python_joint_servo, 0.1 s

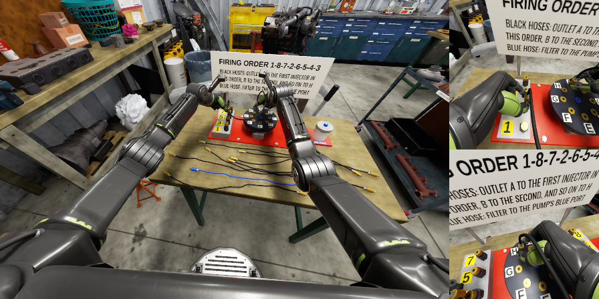R joints 61 1 -15 49 8 -59 63, 769 -122 141, 34 51 -79, 80 -60 -4, 2, tips 16 35 124, 17 58 126, 6 45 62, -10 43 56, -22 42 51. L joints 66 6 -41 47 44 -53 51, 730 25 135, 8 -62 -78, -97 -22 7, 1, tips 15 -36 124, 16 -59 126, 7 -45 62, -10 -43 56, -22 -42 51. Torso joints 454. Base. Head 3 49. Camera 103 4 569, 65 4 -76, 6 -100 0
right.servo_j([1.057, 0.017, -0.264, 0.848, 0.135, -1.024, 1.096])
right.gripper.move(0.002)
right.move_thumb(0.016, 0.035, 0.124)
right.move_index(0.017, 0.058, 0.126)
right.move_middle(0.006, 0.045, 0.062)
right.move_ring(-0.010, 0.043, 0.056)
right.move_little(-0.022, 0.042, 0.051)
left.servo_j([1.145, 0.110, -0.716, 0.822, 0.772, -0.933, 0.882])
left.gripper.move(0.001)
left.move_thumb(0.015, -0.036, 0.124)
left.move_index(0.016, -0.059, 0.126)
left.move_middle(0.007, -0.045, 0.062)
left.move_ring(-0.010, -0.043, 0.056)
left.move_little(-0.022, -0.042, 0.051)
torso.move(0.454)
base.move(0.000, 0.000, 0.000)
head.move(0.056, 0.861)

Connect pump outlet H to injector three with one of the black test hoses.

right.servo_j([1.055, 0.016, -0.264, 0.849, 0.133, -1.024, 1.097])
right.gripper.move(0.000)
right.move_thumb(0.019, 0.050, 0.119)
right.move_index(0.019, 0.043, 0.120)
right.move_little(-0.022, 0.042, 0.050)
left.servo_j([1.139, 0.113, -0.716, 0.831, 0.770, -0.930, 0.885])
left.move_thumb(0.017, -0.048, 0.120)
left.move_index(0.018, -0.046, 0.121)
left.move_little(-0.021, -0.042, 0.051)
head.move(0.053, 0.861)
